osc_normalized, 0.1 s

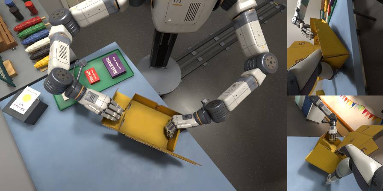R 553 -328 917, 10 25 -96, 36 89 28, 96, tips 15 -10 124, 21 101 126, 4 103 126, -13 105 122, -28 102 103. L 647 -41 822, 57 -26 -78, 31 95 -9, 6, tips 15 -37 124, 21 -57 124, 4 -58 124, -13 -58 121, -27 -60 109. Base. Camera 735 -217 1537, -36 5 -93, 1 100 5

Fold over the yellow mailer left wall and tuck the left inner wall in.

[-0.001, 0.002, 0.003, 0.000, 0.000, 0.000, -1.00, 0.000, 0.000, 0.000, 0.000, 0.000, 0.000, 0.000, 0.000, 0.000, 0.000, 0.000, 0.000, 0.000, 0.000, 0.000, 0.002, -0.001, 0.001, 0.000, 0.000, 0.000, 0.99, 0.000, 0.000, 0.000, 0.000, 0.000, 0.000, 0.000, 0.000, 0.000, 0.000, 0.000, 0.000, 0.000, 0.000, 0.000, 0.000, 0.000, 0.000]
